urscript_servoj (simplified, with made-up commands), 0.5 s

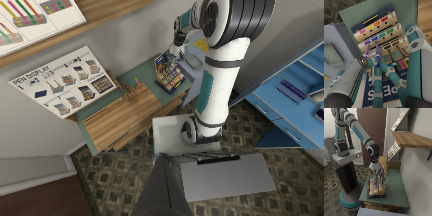R joints -1 23 105 4 48 -52, 594 25 1092, 6 6 -100, 63 77 9, 6, tips 0 -10 147, 89 -29 145, 6 9 147, -7 9 146, -91 -30 145. Torso joints 786. Base. Camera -2 181 1706, 36 -4 -93, -11 -99 0
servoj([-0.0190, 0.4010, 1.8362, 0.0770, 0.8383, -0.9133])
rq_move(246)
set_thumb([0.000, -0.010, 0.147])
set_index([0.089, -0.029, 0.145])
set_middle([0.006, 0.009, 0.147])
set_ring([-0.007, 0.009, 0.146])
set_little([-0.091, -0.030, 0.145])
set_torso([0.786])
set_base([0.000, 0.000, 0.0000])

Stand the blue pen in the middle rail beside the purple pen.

servoj([-0.0192, 0.4032, 1.8361, 0.0774, 0.8360, -0.9137])
rq_move(255)
set_thumb([0.000, -0.003, 0.143])
set_middle([0.002, 0.004, 0.143])
set_ring([-0.003, 0.004, 0.143])
set_little([-0.089, -0.029, 0.146])
set_base([0.000, 0.000, -0.0001])
